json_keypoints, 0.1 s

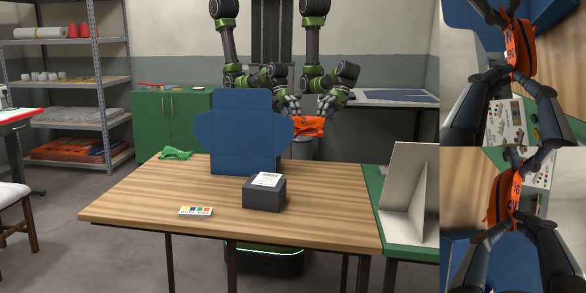R 539 176 1013, 78 48 -41, 35 21 91, 0, tips 0 -6 147, 12 8 148, -12 9 148. L 541 280 1013, 77 -49 -41, -35 22 -91, 0, tips 0 8 147, 12 -8 147, -12 -8 148. Base. Camera 2037 257 1344, -92 -24 -30, -25 97 -2
{"right": {"points": [445.9, 118.3, 1061.5, 535.6, 173.8, 1003.4, 542.6, 178.0, 1021.7], "thumb": [0.0, -6.2, 146.8], "index": [11.5, 8.4, 148.1], "middle": [-11.5, 9.0, 147.9]}, "left": {"points": [448.5, 338.2, 1062.4, 537.5, 281.8, 1004.0, 544.4, 277.4, 1022.2], "thumb": [0.0, 8.3, 146.9], "index": [11.5, -7.7, 147.5], "middle": [-11.5, -8.1, 148.4]}, "base": [0.0, 0.0, 0.000]}

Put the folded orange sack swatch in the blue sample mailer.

{"right": {"points": [471.5, 48.7, 1059.4, 561.6, 103.9, 1001.7, 568.6, 108.1, 1020.0], "thumb": [0.0, 10.0, 138.6], "index": [11.5, -5.1, 142.1], "middle": [-11.5, -4.9, 142.0]}, "left": {"points": [472.9, 268.1, 1060.4, 562.0, 211.4, 1002.6, 568.8, 207.0, 1020.8], "thumb": [0.0, -10.1, 138.0], "index": [11.5, 5.4, 141.3], "middle": [-11.5, 7.1, 141.2]}, "base": [0.2, 0.1, 0.000]}
